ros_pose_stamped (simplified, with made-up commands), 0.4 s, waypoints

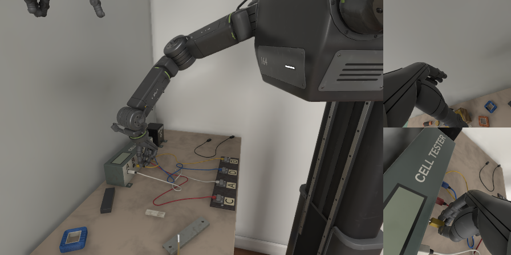R 449 -279 55, 15 23 -96, -56 -78 -27, 5, tips 11 28 104, 21 45 106, 6 46 105, -8 35 47, -18 35 43. L 511 -15 531, 0 0 -100, -100 0 0, 81, tips 13 10 103, 18 -89 104, 3 -90 105, -11 -90 102, -24 -88 86. Base. Camera 336 434 487, -9 -92 -37, -100 9 1
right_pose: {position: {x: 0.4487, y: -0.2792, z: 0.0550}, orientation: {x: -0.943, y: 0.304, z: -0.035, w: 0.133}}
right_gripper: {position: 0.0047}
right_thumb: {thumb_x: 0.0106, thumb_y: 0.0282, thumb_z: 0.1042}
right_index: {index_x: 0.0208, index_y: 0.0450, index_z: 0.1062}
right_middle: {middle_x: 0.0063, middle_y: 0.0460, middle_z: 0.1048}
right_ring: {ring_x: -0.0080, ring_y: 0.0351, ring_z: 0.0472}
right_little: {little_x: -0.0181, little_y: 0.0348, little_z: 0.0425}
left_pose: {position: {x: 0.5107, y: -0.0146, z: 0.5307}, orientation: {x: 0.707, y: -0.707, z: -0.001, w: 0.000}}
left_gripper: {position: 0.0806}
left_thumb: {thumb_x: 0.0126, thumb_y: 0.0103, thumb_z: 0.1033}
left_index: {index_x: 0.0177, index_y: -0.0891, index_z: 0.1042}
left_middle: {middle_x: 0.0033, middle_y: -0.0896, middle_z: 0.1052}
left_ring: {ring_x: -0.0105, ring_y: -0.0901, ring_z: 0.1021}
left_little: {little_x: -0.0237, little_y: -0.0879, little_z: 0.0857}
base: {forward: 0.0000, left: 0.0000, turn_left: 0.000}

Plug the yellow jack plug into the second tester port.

right_pose: {position: {x: 0.4526, y: -0.2815, z: 0.0550}, orientation: {x: -0.945, y: 0.297, z: -0.035, w: 0.134}}
right_gripper: {position: 0.0000}
right_thumb: {thumb_x: 0.0136, thumb_y: 0.0406, thumb_z: 0.1006}
right_index: {index_x: 0.0184, index_y: 0.0368, index_z: 0.1032}
right_middle: {middle_x: 0.0053, middle_y: 0.0400, middle_z: 0.1020}
right_ring: {ring_x: -0.0082, ring_y: 0.0344, ring_z: 0.0480}
right_little: {little_x: -0.0175, little_y: 0.0339, little_z: 0.0432}
left_pose: {position: {x: 0.5104, y: -0.0147, z: 0.5308}, orientation: {x: 0.707, y: -0.707, z: -0.001, w: 0.000}}
base: {forward: -0.0001, left: 0.0000, turn_left: 0.000}
